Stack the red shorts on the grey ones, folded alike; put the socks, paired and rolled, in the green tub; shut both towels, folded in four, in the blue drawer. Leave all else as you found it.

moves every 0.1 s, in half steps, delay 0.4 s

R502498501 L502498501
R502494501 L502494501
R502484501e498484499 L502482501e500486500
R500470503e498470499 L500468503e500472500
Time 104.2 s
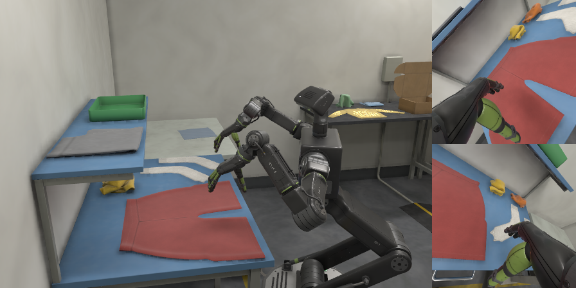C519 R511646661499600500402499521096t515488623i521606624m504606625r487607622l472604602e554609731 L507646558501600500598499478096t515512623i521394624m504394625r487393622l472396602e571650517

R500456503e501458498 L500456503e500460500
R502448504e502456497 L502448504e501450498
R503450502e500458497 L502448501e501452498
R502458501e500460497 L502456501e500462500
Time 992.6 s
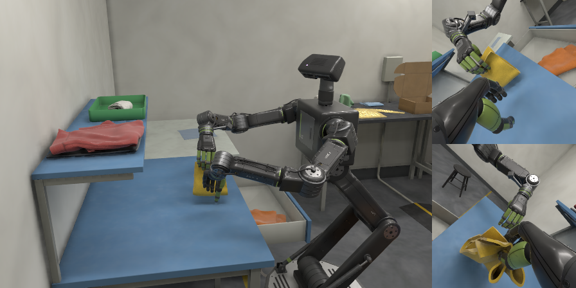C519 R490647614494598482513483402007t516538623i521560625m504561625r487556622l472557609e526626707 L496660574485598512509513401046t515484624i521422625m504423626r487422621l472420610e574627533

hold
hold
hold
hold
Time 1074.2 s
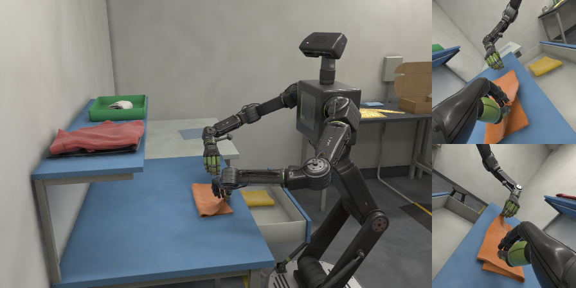C519 R497670655509591459506459409000t515540624i521554625m503555625r487550622l472552609e545623744 L507672593499595531522530407001t515459623i521442625m504444624r487448621l472446609e581623536

R503498500
hold
hold
R501488516504500508500t500497500i500503500m501504500r500503500l500503500 L507506500493502503500
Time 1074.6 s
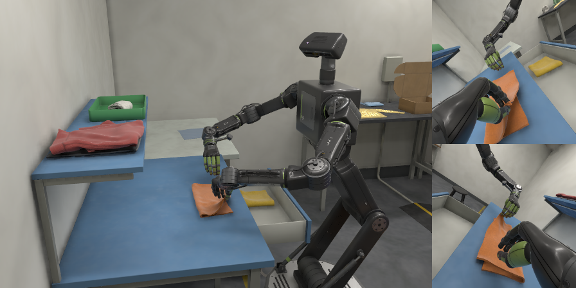C519 R497670655509591459506459409003t515538624i521556625m503555625r487556622l472558609e545623743 L507672593499595531522531407001t515459623i521442625m504444624r487448621l472446609e581623536

R501476530508500513500t500494500i500506500m501506500r500506500l500506500 L513514499489504505500
R499472536509500514500t500494500m500506501r500506500l500506500 L516516499489504505500
R499478536509500511500t500495500i500505500m500505501r500505500l500505500 L516516499488502503500
R498484538509500511500t500495500i500505500m500505500r500505500l500505500 L511518498486502505500
R499490539507498510500t500495500i500505500m500505500r500505500l500505500 L510520497488504506500
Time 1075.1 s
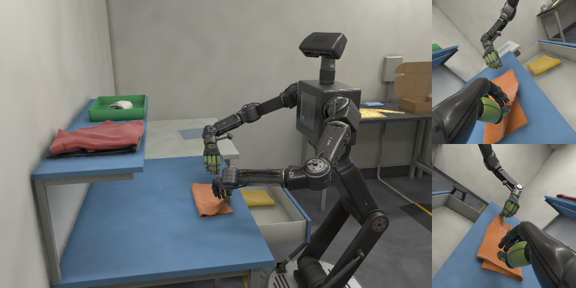C519 R497669656507592460507460409004t515537624i521557625m504556625r487557622l472559609e546622745 L507673593499596529521529407001t515459623i521442625m504444624r487448621l472446609e581623536

R498494538505498506500t500495500i500505500m500505500r500505500l500505500 L508520499488506506500
R498496538505500504500t500495500i500505500m500505500r500505500l500505500 L508518499488506506500
R496498539505500504500t500496500i500504500m500504500l500504500 L507510497492502504500t501493497i500506498m500501500r500498500l500498500
R496498539503500502500t500495500i500504500m500505500r500505500l500504500 L506504492496500502500t500503500i500499500m500496501r500492501l500494500
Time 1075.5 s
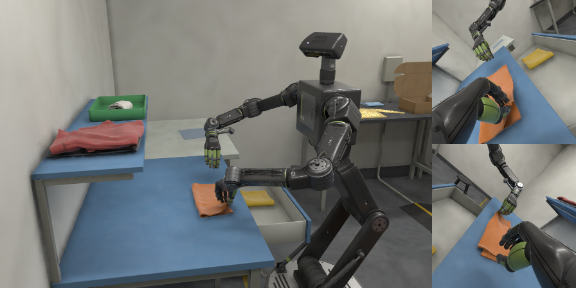C519 R496665665497595468510468406019t515530624i521564625m504564625r487565622l472567609e548617751 L510678593496598520517520404001t515459623i521443625m504444624r487448621l472446609e582622535

R499498539503500502500t500496500i500504500l500504500 L504500491t500511501i500493500m500492501r500488500l500491500
R499496539503500502500t500495500i500505500m500505500r500505500l500505500 L503498492i500494500r500491500l500492500
R499496539503500502500t501496500 L503498492t500514501i500489500m500491501r500490500l500490500
R498498540503500502500t501495500i500505500m500505500r500505500l500505500 L503500492t500506500i500495500m500495500r500495500l500492500
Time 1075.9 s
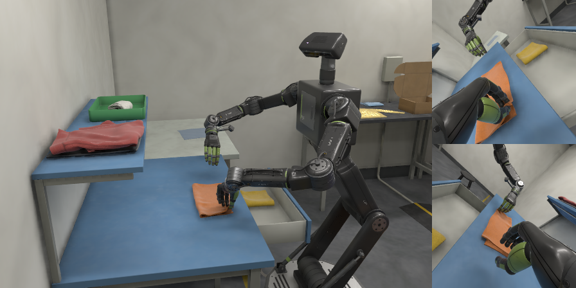C519 R495664673494595471512472405029t515525624i521569625m504569625r487570622l472572609e550615755 L511681592493599513514514402001t515460623i521443625m504444624r487448621l472446609e583623535

R498498540505500504500t500496500 L503500492t500508500i500493500m500493500r500492500l500490500
R500498542t500495500i500505500m500505500r500505500l500505500 L503498492t500504500
R500498542503500502500t500496500 L503498492t500507500i500493500m500493500r500492500l500492500
R500498542504500501500t500495500i500505500m500505500r500505500l500504500 L501498491r500495500
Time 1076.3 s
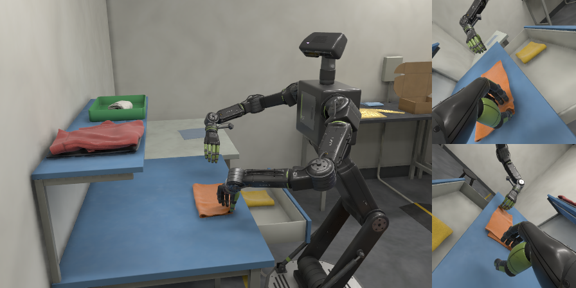C519 R494664683493596473512474404041t515519624i521575625m504575625r487575622l472578609e553613759 L511681590492599513514514402023t515472624i521434625m504434625r487434622l472434609e584622534

R501498540504500501500t500496500l500503500 L499490492499500502500t500506500i500494500m500494500r500494500l500494500
R500496542505500504500t500495500i500505500m500505500r500505500l500504500 L495480494499500504500t500505500i500496500m500495500l500496500
R500498542t500496500l501502500 L492476497499500504500t500506500i500495500m500495500r500495500l500495500
R498498543503500502500t500495500i500504500m500505500r500505500l500504500 L490476497499500504500t500505500i500496500m500495500r500496500l500496500
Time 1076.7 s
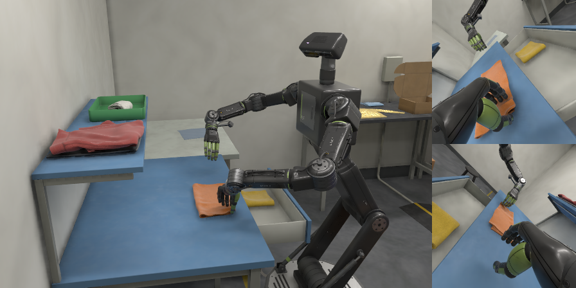C519 R493664692491597476512477403051t515514624i521580625m504580625r487580622l472583609e556611762 L512682588492599513514514402037t515479624i521427625m504427625r487426622l472425610e584622534

R498498543505500504500t500496500i500503500l501501500 L482478497499500504500t500504500i500496500r500496500l500496500
R501496540l500501500 L475482497500500507500t500504500i500496500m500496500r500496500l500496500e481490506
R501498526l500502500 L471486496500500507500
L471486496498500506500t500504500i500496500m500496500r500496500l500497500
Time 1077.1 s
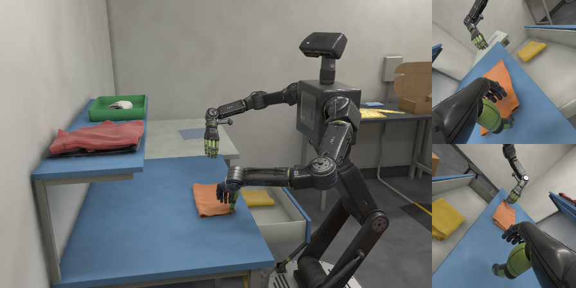C519 R492664701489597479513480403061t515509624i521585625m504585625r487586622l472587609e558609765 L510678587490599512514513402049t515485624i521421625m504421625r487421622l472419610e585621533

L471486496498500506500
L472486497
L484490498500500503500
L497494498500500503500
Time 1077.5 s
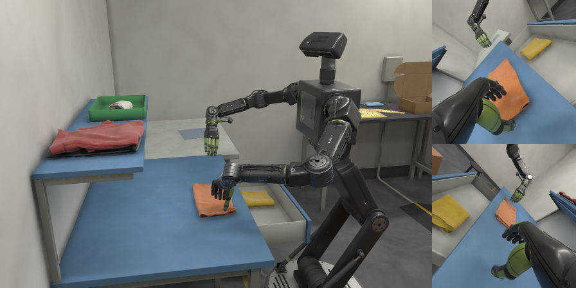C519 R492664708488597480513482403067t515506624i521588625m504588625r487588622l472590609e560608767 L504675586486598512513513402058t515489624i521417625m504417625r487416622l472414610e582619534

R503496500502500501500
hold
hold
hold
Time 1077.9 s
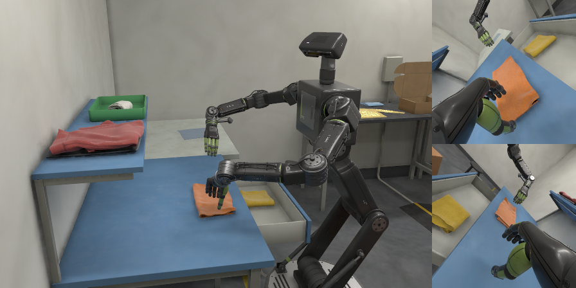C519 R492665708488597480513482403067t515506624i521588625m504588625r487588622l473589609e560608767 L499673586483598511512513402062t515492624i521415625m504414625r487414622l472412610e578619536

hold
hold
L501500498
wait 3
L503510502
